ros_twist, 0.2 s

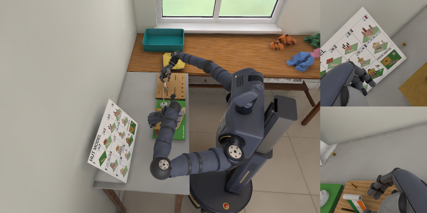R 596 -417 70, -33 76 -56, 94 24 -23, 24, tips 15 27 125, 23 66 125, 6 66 125, -10 40 66, -21 39 59. L 484 98 209, 0 0 -100, -99 -13 0, 27, tips 14 -17 124, 15 -76 126, 6 -43 74, -10 -40 66, -21 -40 59. Base. Camera 201 717 1187, 24 -59 -77, -94 -33 -4

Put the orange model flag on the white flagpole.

right_twist: {linear: {x: -0.012, y: 0.033, z: -0.027}, angular: {x: 0.00, y: 0.00, z: 0.00}}
right_gripper: {position: 0.024}
right_thumb: {thumb_x: 0.000, thumb_y: 0.000, thumb_z: 0.000}
right_index: {index_x: 0.000, index_y: 0.000, index_z: 0.000}
right_middle: {middle_x: 0.000, middle_y: 0.000, middle_z: 0.000}
right_ring: {ring_x: 0.000, ring_y: 0.000, ring_z: 0.000}
right_little: {little_x: 0.000, little_y: 0.000, little_z: 0.000}
left_twist: {linear: {x: 0.000, y: 0.000, z: 0.000}, angular: {x: 0.00, y: 0.00, z: 0.00}}
left_gripper: {position: 0.028}
left_thumb: {thumb_x: 0.000, thumb_y: 0.000, thumb_z: 0.000}
left_index: {index_x: 0.000, index_y: 0.000, index_z: 0.000}
left_middle: {middle_x: 0.000, middle_y: 0.000, middle_z: 0.000}
left_ring: {ring_x: 0.000, ring_y: 0.000, ring_z: 0.000}
left_little: {little_x: 0.000, little_y: 0.000, little_z: 0.000}
cmd_vel: {linear: {x: 0.000, y: 0.000}, angular: {z: 0.00}}
